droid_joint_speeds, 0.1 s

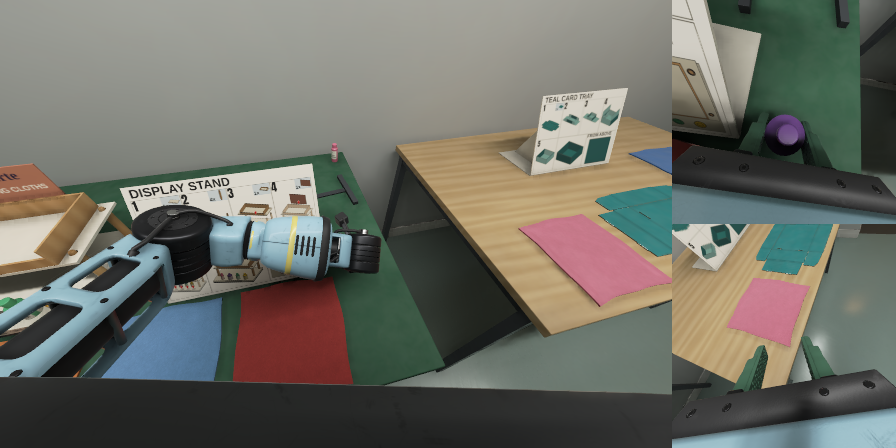R joints 99 113 -84 129 -133 66 -107, 350 -623 1039, 50 -51 -70, -72 -70 0, 48. L joints 94 5 -103 87 39 -83 105, 529 -20 843, 57 12 -82, 20 -98 0, 42. Torso joints 458. Base. Camera 161 2 1372, 67 1 -74, 2 -100 0

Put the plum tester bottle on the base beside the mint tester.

[0.02, 0.02, 0.03, 0.01, 0.03, 0.01, -0.02, 0.56, 0.29, 0.03, -0.03, 0.23, 0.24, -0.11, 0.09, 0.75, -0.007, 0.000, 0.000, 0.00]
